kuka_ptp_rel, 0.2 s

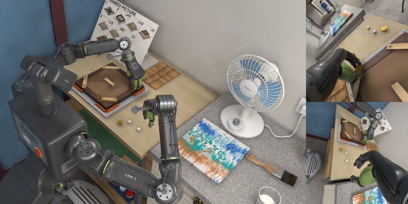R joints 101 76 -61 122 119 -84 -6, 333 -238 196, 0 0 -100, 49 87 0, 31, tips 15 24 124, 23 70 125, 6 70 125, -10 41 66, -21 39 59. L joints 87 27 -75 70 112 -80 -53, 535 65 61, 0 1 -100, 10 100 1, 16, tips 18 -30 124, 24 -62 126, 6 -60 125, -10 -41 57, -21 -41 52. Torso joints 269. Base. Camera -358 -825 1191, 55 46 -70, 70 -71 8

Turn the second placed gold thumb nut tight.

R: PTP_REL {A1 0.28, A2 -0.16, A3 0.15, A4 -0.09, A5 0.15, A6 -0.28, A7 0.23}
L: PTP_REL {A1 1.49, A2 -5.28, A3 -0.91, A4 -10.12, A5 4.28, A6 -9.12, A7 -15.42}
L: GRIP(1.1)
SET_torso({t1 -1.7})
